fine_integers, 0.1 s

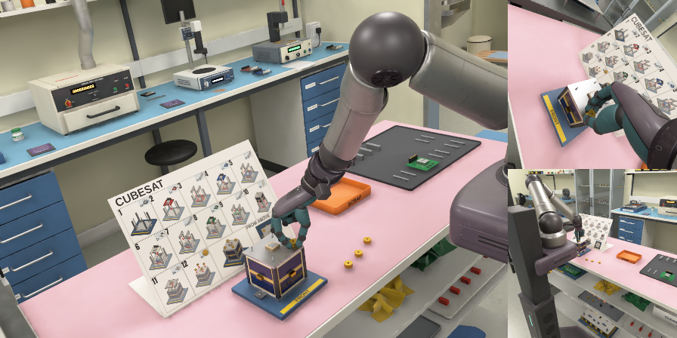R 464 239 988, 0 -1 -100, 78 62 -1, 8, tips 18 35 124, 24 56 125, 5 61 125, -10 41 57, -22 41 51. Base. Camera -223 833 1585, 73 -55 -41, -64 -75 -14
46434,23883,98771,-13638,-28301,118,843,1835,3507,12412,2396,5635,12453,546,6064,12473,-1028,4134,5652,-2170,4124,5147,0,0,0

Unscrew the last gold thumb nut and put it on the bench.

46747,23515,98830,-4234,-31122,-29,0,1368,5842,11437,2181,4815,12103,542,5206,12081,-1038,4244,5593,-2166,4215,5054,17,-1,1
